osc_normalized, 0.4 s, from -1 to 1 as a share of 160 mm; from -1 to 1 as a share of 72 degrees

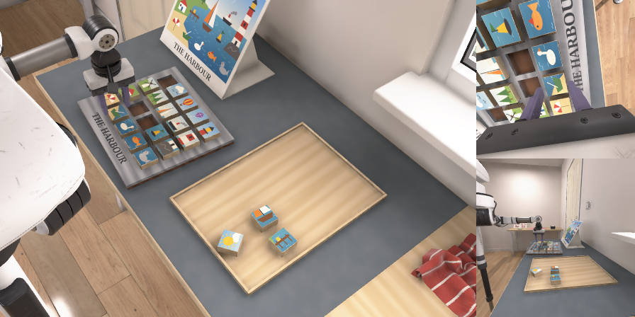R 566 327 60, 0 1 -100, -97 24 0, 48. Base. Camera 100 -552 982, 47 44 -76, 71 -71 3

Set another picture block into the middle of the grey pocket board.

[0.029, -0.287, 0.104, 0.001, -0.001, 0.119, 0.00, 0.000, 0.000, 0.000]
